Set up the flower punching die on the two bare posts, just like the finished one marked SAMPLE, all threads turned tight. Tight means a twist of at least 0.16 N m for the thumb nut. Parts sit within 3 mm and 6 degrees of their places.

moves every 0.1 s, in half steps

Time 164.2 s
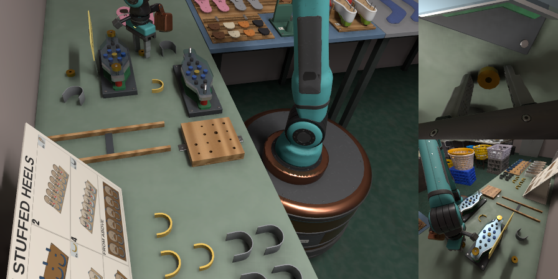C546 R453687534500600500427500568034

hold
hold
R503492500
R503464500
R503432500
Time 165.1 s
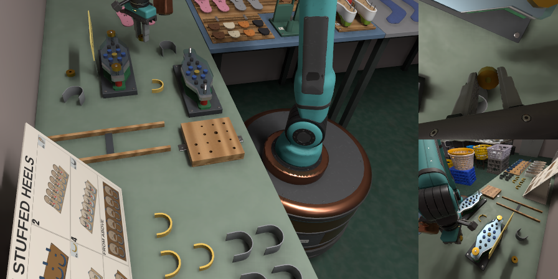C546 R455669533500600500420500561027

R555404472500408500500
R562428468500396500500
R566452467500390500500
R568466465500388500500
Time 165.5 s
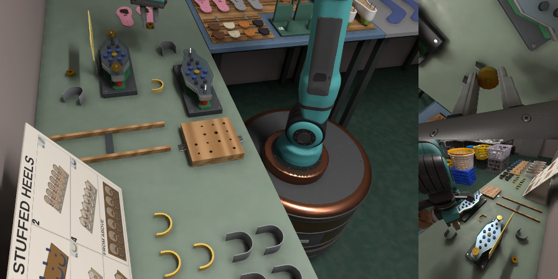C546 R464656528500600500400500510027

R568478465500388500500
R568486465500390500500
R566490467498390501500
R568494465498388501500
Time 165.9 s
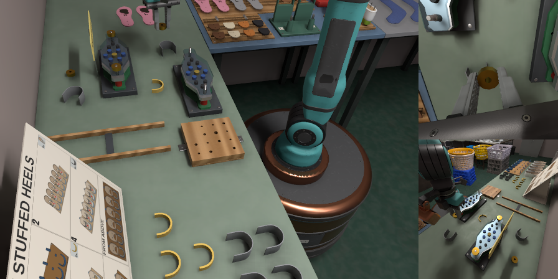C546 R475653522500600500414500449027

R568496465500388500500
R568496465500388500500
R568498468500388500500
R566498467499388498500
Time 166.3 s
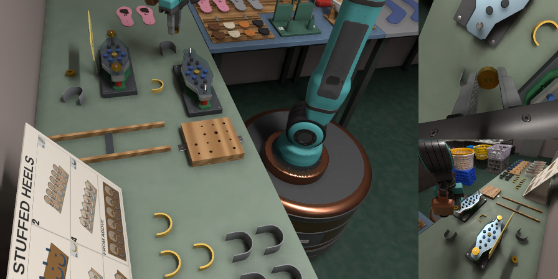C546 R485653516500600500462500408027

R566502467499388498500
R565508468500392500500
R554526474498414501500
R540542482498440501500
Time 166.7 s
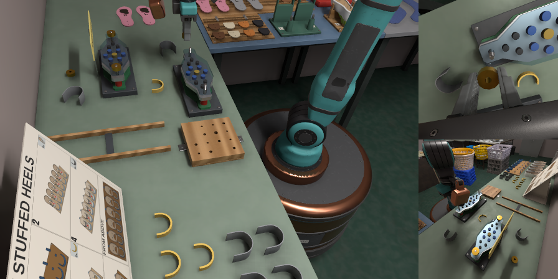C546 R495655511500600500521500402027

R521538490499468498500
hold
R504506499500494500500
hold
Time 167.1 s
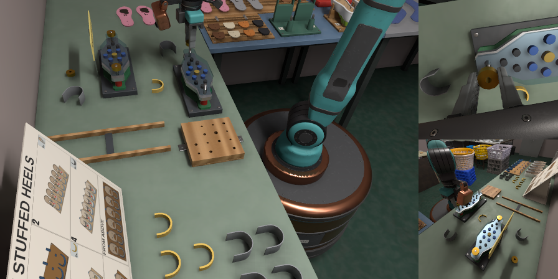C546 R498660510501600500535500406027

hold
hold
R503506500
R503516500
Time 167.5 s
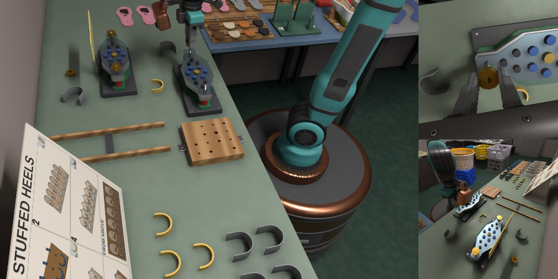C546 R498660510500600500536500407027

R503524500
R501526502
hold
R503508500500506500500
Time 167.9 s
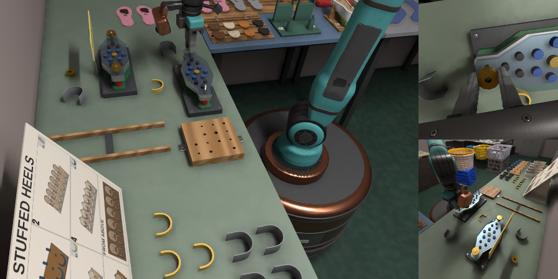C546 R498664510500600500536500407027

R503500500500542500500
R503498500500584500500
R503498500500618500500
R503498500500632500500
